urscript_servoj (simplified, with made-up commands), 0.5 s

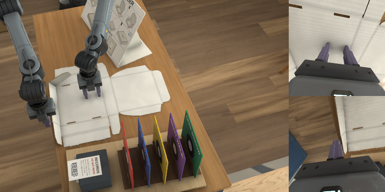R joints -10 -6 15 90 15 -78 -4, 340 -324 68, 0 0 -100, 45 89 0, 0. L joints 14 -7 -58 53 -18 -65 47, 303 -90 15, 0 0 -100, 47 88 0, 45. Torso joints 714. Base. Camera 1112 -497 1181, -45 39 -80, 65 76 1
right: servoj([-0.1783, -0.1064, 0.2592, 1.5722, 0.2554, -1.3652, -0.0615])
right: rq_move(255)
left: servoj([0.2367, -0.1282, -1.0080, 0.9237, -0.3178, -1.1361, 0.8124])
left: rq_move(133)
set_torso([0.714])
set_base([0.000, 0.000, 0.0000])

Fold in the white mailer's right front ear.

right: servoj([0.0241, -0.0737, 0.2406, 1.2776, 0.2629, -1.2712, -0.0285])
left: servoj([0.2368, -0.1334, -1.0162, 0.8900, -0.3090, -1.1062, 0.8087])
left: rq_move(130)
set_torso([0.713])
